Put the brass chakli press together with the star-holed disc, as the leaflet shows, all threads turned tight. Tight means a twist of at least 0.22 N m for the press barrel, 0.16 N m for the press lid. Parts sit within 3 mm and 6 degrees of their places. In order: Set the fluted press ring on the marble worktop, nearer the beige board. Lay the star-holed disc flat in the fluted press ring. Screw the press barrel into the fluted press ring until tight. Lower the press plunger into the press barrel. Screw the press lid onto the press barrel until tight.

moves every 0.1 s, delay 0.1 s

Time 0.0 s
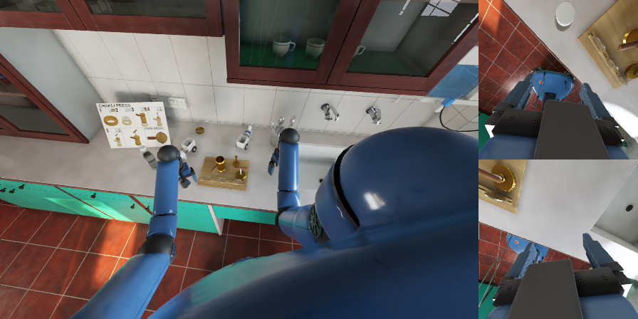C553 R551683372500600500587500549094e545650297 L436683349500600500587500549094e443637270

hold
R497503492 L491498497500499501500
R492508481 L478495492500496502494
R487512469 L465492488500494503500
R483515460 L456490485500492505500
R481517456499500500500 L452489483500491506500
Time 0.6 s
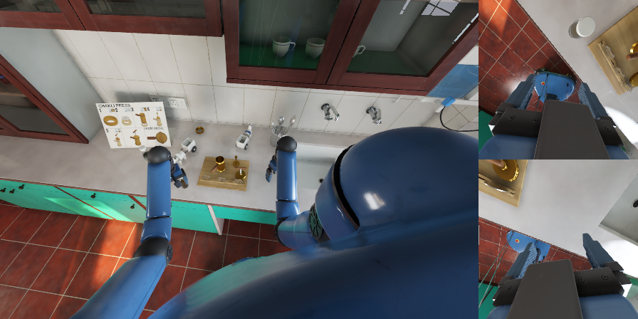C553 R547688362500600500587500549094e543652288 L424681345496600500584503555088e440638268

R482517455498500500500 L451489483499490506500
R483517456497500500500 L452490484500489506500
R484518456497500500500 L452489485500488507500
R485518455496500500500 L451489484500488508500
R485517454496500501500 L451489484501488508500
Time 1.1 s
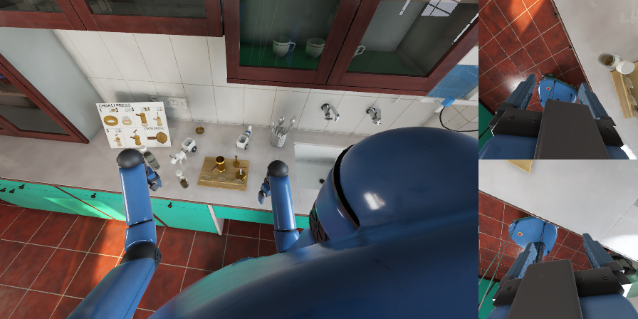C553 R537698337501600496587501549094e543654264 L397675336484599498569513571088e432639265

R486517454497500501500 L451489483502487508500
R488517453497500500500 L452489483502487509500
R491517453499500500500 L452489484502487509500
R493517454502500500500 L451488485503487509500
R495517455504500501500 L451489484504487509500
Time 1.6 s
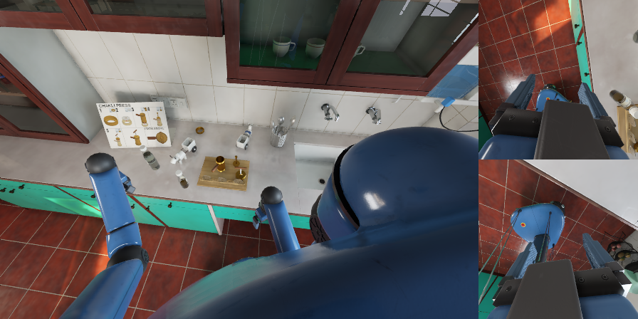C553 R531707311501600493587503549094e549650241 L369669327470595496547519586088e424638263

R497517456505500501500 L452489484504487509500
R499515460504500500500 L452488484504487509500
R501512467503500500500 L452488484504487509500
R501508480 L452489484504488509500
R500503493 L451489484505489509500
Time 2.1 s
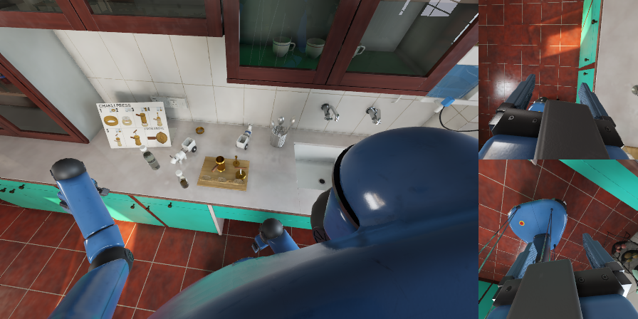C553 R530716290501600500587499549094e568638225 L342663318456589493521517596088e415636262

L451489485505489509500
L451489484505490508500
L452488484506491508500
L452488484506491508500
L453488484505491507500
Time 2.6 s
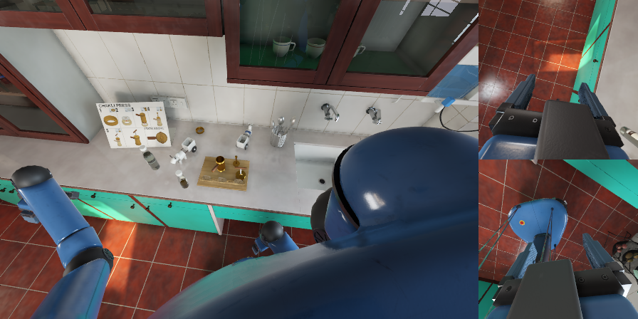C553 R530716290500600500587500549094e571637224 L315656308444582492499509600088e405631260

L453488484505492506500
L458490486504494506500
R500500500 L466492489503496505500
L479494493502498503500
L492497497
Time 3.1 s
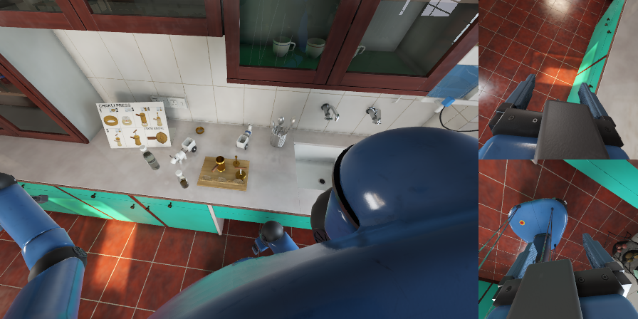C553 R530716290500600500587500549094e571637224 L292651300437577491486501599088e393622259

hold
L501499501500500500500
hold
hold
B501501497
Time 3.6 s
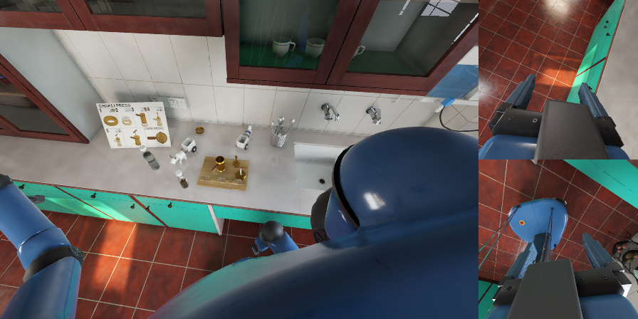C553 R530716290500600500587500549094e571637224 L291651300436577491486500599088e391621259

B503502491
B505504481
B507507472
B510509463
B513510455
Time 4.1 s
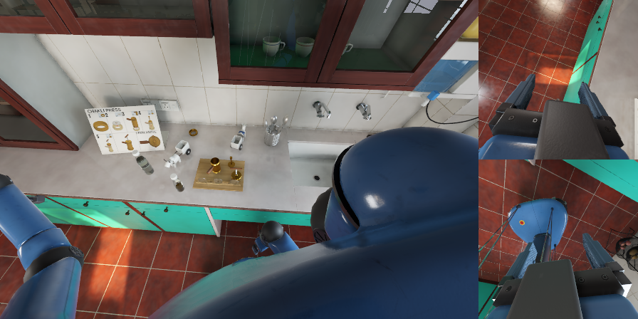C553 R530716290500600500587500549094e571637225 L291651301436577491486500599088e391621257

B515512448
B517513442
B519514435
B520515430
B520516426
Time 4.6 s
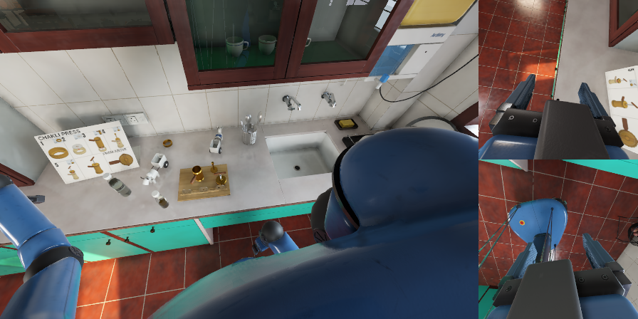C553 R530716290500600500587500549094e572637226 L291651301436577491486500599088e392621256

B521517424
B522517422
B523517421
B523517422
B522517423
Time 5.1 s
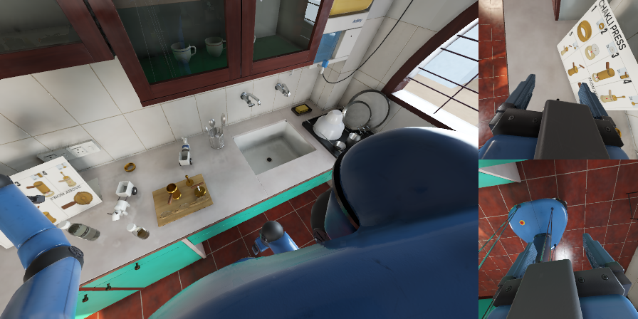C553 R530716290500600500587500549094e573637226 L291651301436577491486500599088e392621255

B521516426
B520515429
B519514434
B517513440
B514512447
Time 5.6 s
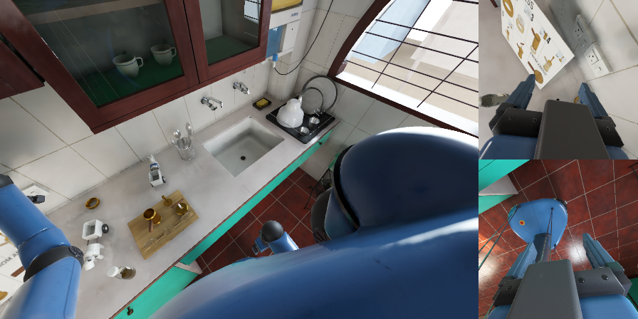C553 R530716290500600500587500549094e572637225 L291651300436577491486500599088e392621256

B512511455
B510509463
B508507471
B506505479
B503502489
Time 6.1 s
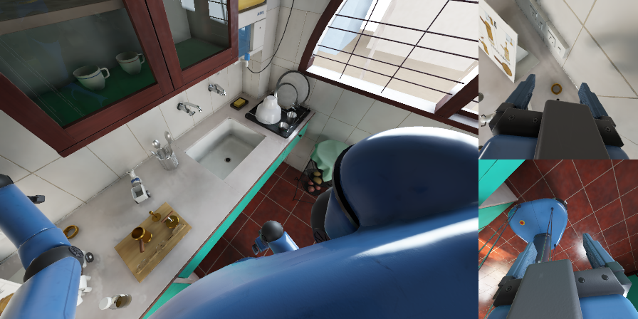C553 R530716289500600500587500549094e572637224 L291651300436577491486500599088e392621258

hold
hold
hold
hold
hold
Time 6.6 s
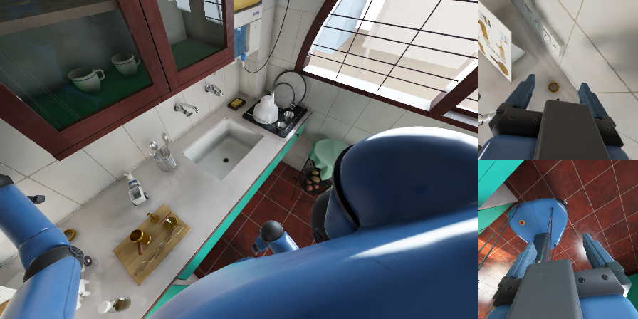C553 R530716290500600500587500549094e570637224 L291651301436577491486500599088e391621259

hold
hold
hold
L501499499
hold
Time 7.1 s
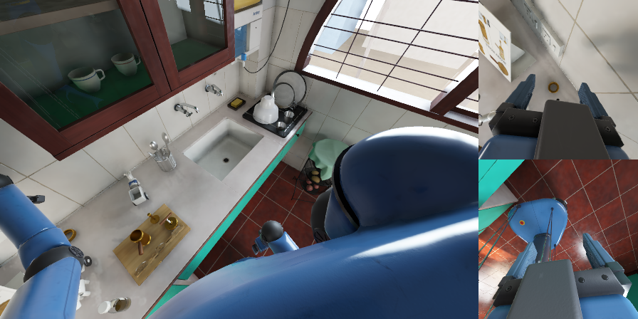C553 R530716289500600500587500549094e571637224 L291651300436577491486500599088e392621259

R500501500 L500501500
R500504500e500504500 L500504501e500504500
R500508500e500509500 L500508501e500509500
R500513500e500514500 L500513500e500514500
R500517500e500518500 L500517500e500518500
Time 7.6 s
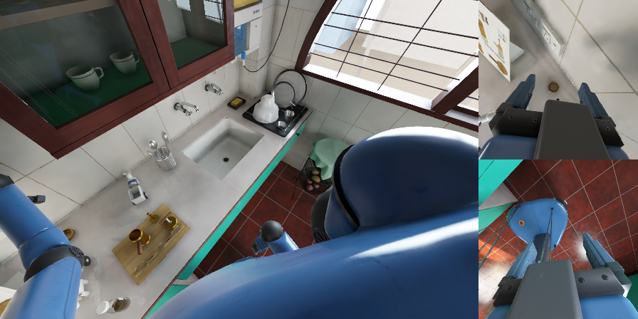C553 R530716290500600500587500549094e571636224 L291651301436577491486500599088e392621259

R500521500e500521500 L500521499e500521500
R500525500e500521501 L500525500e500522500
R500525500e499521501 L500525500e501521500
R500522500e500520500 L500522500e500520500
R500519500e500520500 L500519500e500520500
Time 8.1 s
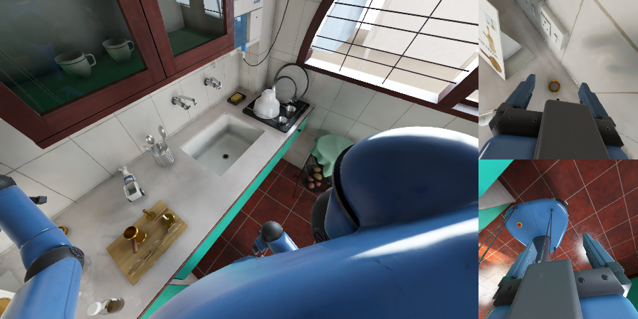C553 R530718290500600500587500549094e571636224 L291653300436577491486500599088e392620259

R500519500e500520500 L500519500e500520500
R500519500e500519500 L500518500e500520500
R500520500e500519500 L500519500e500519500
R500519500e500519500 L500519500e500519500
R500518500e500519499 L500518500e500519500
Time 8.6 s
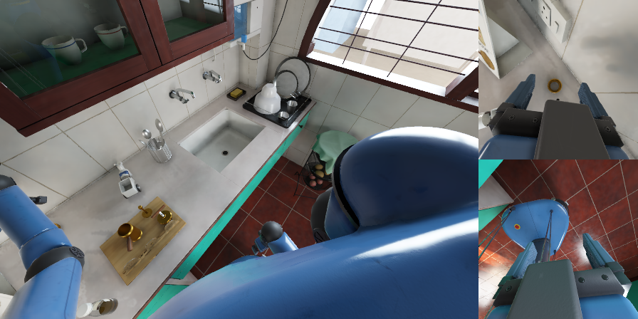C553 R530718290500600500587500549094e571636225 L291653301436577491486500599088e392621259

R500517500e500519499 L500517500e500520500
R500519499e500520500 L500519500e500520500
R500521499e500520500 L500521500e500520500
R500519500e500520500 L500519500e500520500
R500519500e500520500 L500518500e500520500
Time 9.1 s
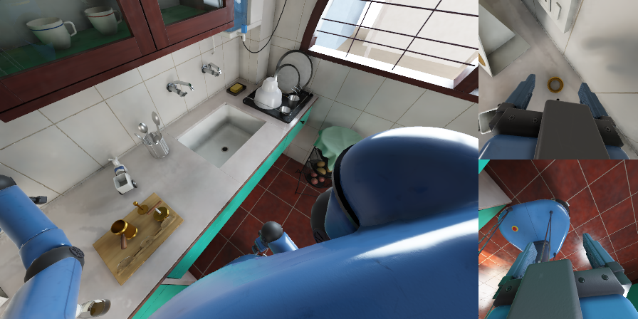C553 R530718289500600500587500549094e571636225 L291653301436577491486500599088e392620259

R500519500e500520500 L500519500e500520500
R501520500e499520500 L500521500e500521500
R500521500e499521500 L500521499e500521500
R500520500e500520500 L500520499e500521500
R500519500e500520500 L500519500e500520500
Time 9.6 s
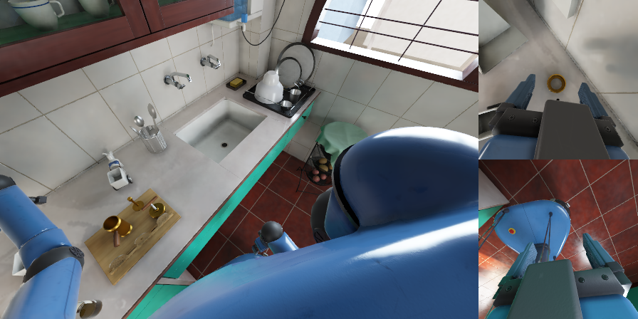C553 R530718290500600500587500549094e571636224 L291653300436577491486500599088e392620259

R500520500e500520500 L501520500e500520500
R500519500e500520500 L501519500e500520500
R500515500e500519499 L500515500e499519501
R500511500e501516498 L500510500e499515501
R500506500e500509499 L500505500e499509500
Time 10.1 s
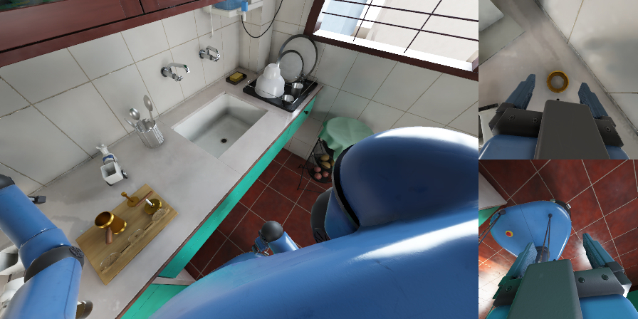C553 R530716290500600500587500549094e571636224 L291651300436577491486500599088e392620259

hold
hold
hold
hold
L501508503
L503514505500501500500
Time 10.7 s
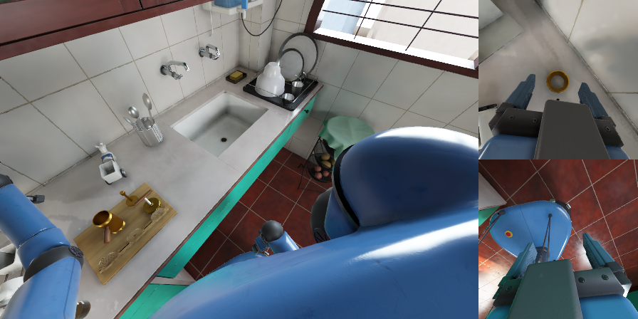C553 R530716290500600500587500549094e571637224 L291651301436577491486500599088e392621259

L503515506
L502513506
L501507503
L501502501
hold
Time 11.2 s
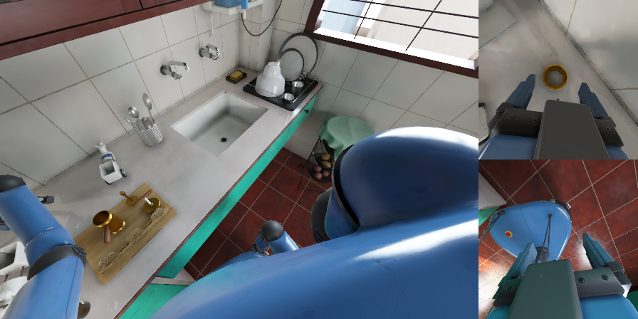C553 R530716290500600500587500549094e571637224 L292657303436577491487500599088e393622260

hold
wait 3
L497500497500508493500
L495501495500516486500
R500500499 L495501494500517485500
L495504495500515487500
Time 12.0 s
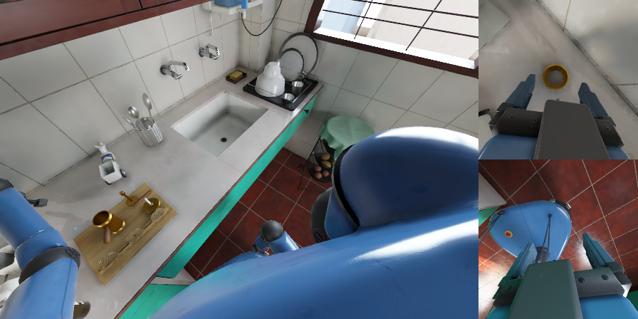C553 R530716290500600500587500549094e571637224 L291657302444583499499501600088e389620258

L489516498501509492500
L485527501
L489523502
L494512501500500500465
L498504500
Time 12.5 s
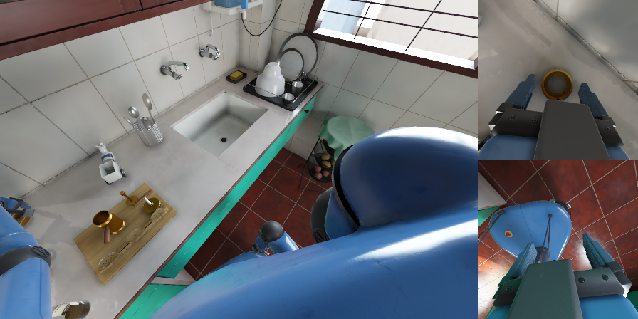C553 R530716289500600500587500549094e571637224 L286667301456589506513500599088e381610257

hold
hold
hold
hold
hold
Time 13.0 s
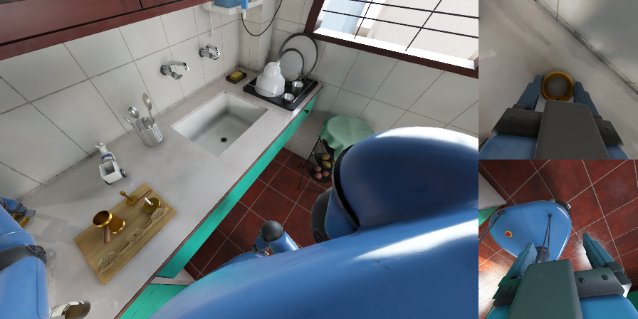C553 R530716289500600500587500549094e571637224 L285668301456589506513500599064e380609257

hold
R500498500 L500499500
R500495500e499495500 L500496500e500495500
R500490500e499489500 L500490500e500489500
R500485500e499484500 L500483500e500484500
R501481500e500481500 L501478499e500482500
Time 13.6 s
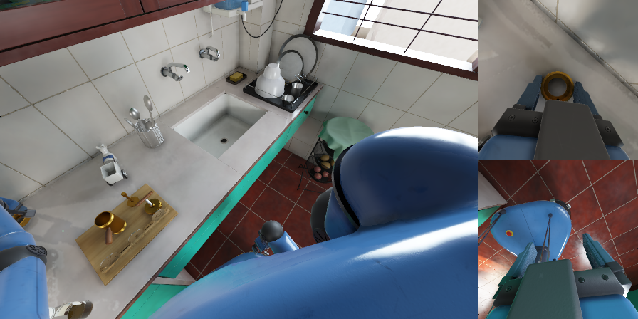C553 R530716289500600500587500549094e571638224 L285668301456589506513500599064e380610257

R501476500e500479499 L501475499e501481500
R500474500e501479499 L500474500e501480500
R500477500e501480500 L500476500e500480500
R500480500e500480500 L500479500e500480500
R500481500e500480500 L500480500e500480500
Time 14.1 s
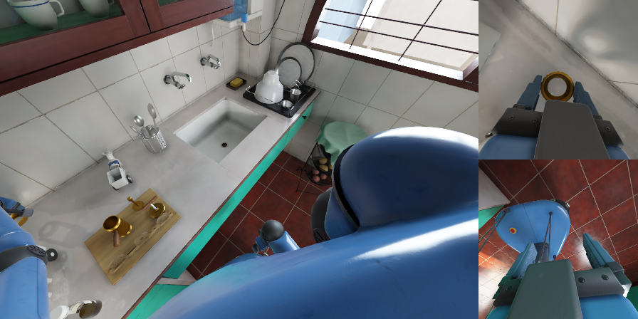C553 R530714290500600500587500549094e571638224 L285666301456589506513500599064e380610257

R500482500e500480500 L500481500e500480500
R500481500e500480500 L500480500e500480500
R500479500e500480500 L501478500e500481500
R500480500e500480500 L501479500e500480500
R501480499e500479500 L501480500e500480500
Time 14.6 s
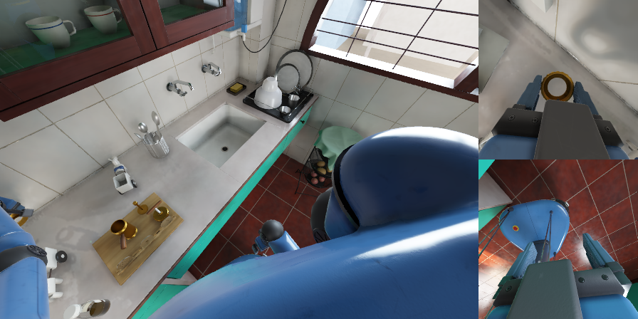C553 R530714290500600500587500549094e571638224 L285666301456589506513500599064e380610257

R501479500e500479500 L500479500e500480500
R500480500e500480500 L500479500e500480500
R500480500e500480500 L500479500e500480500
R500481500e500480500 L500480499e500480500
R500481500e500480500 L500480499e500480500
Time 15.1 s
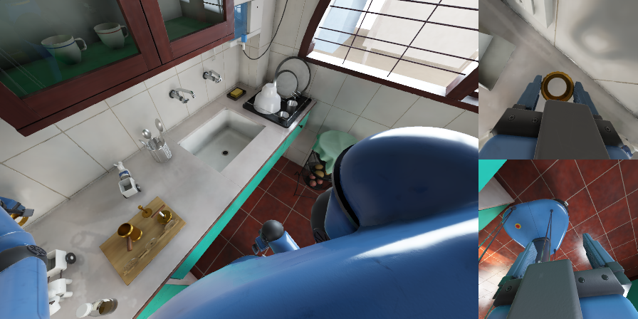C553 R530714290500600500587500549094e571638224 L285666301456589506513500599064e380610257

R500480500e500480500 L500479500e500480500
R501480500e500480500 L501479500e500480500
R501480500e500479500 L501480500e500480500
R500482499e500480500 L500482500e500479500
R500487500e500482501 L500486500e500480501
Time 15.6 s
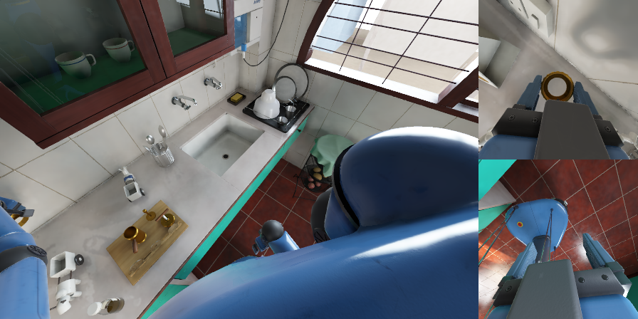C553 R530715289500600500587500549094e571637224 L285667301456589506513500599064e380609257

R500492500e499489501 L500491500e500488500
hold
hold
hold
hold
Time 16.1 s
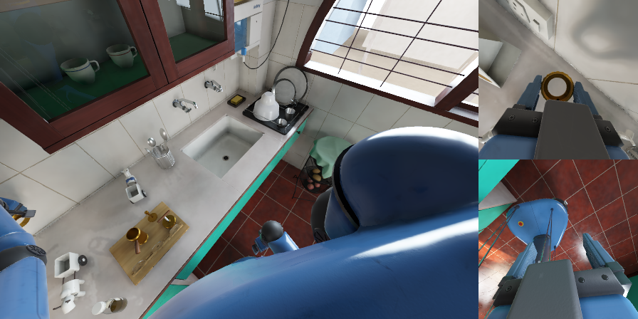C553 R530716289500600500587500549094e571637224 L285668301456589506513500599064e380609257

L512507502500503500500
L524517504499507499500
L533525505499512498500
L538527507499516498500
L541530508499518498500
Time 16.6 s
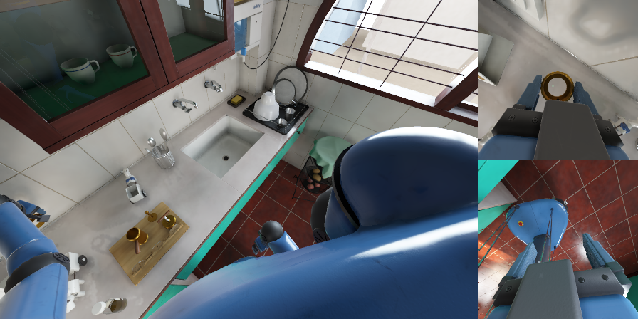C553 R530716289500600500587500549094e571637224 L299678304459590513530500595064e390623254

L541530507499519498500
L541530507500520498500
L541530508501521499500
L541530508501521500500
L541530507501520500500
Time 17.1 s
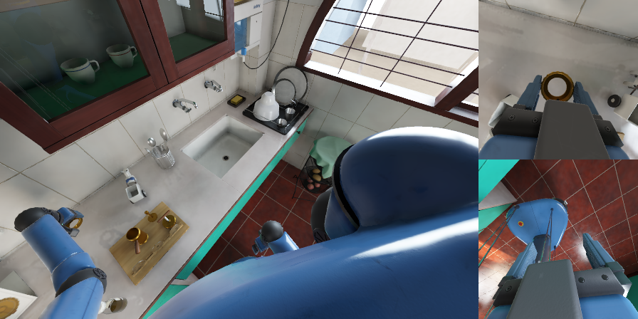C553 R530716289500600500587500549094e571637224 L320694308468591525561500579064e403636248

L541529508501520501500
L541529508502519501500
L539528507502516501500
L536527506502513501500
L525522504501509501500
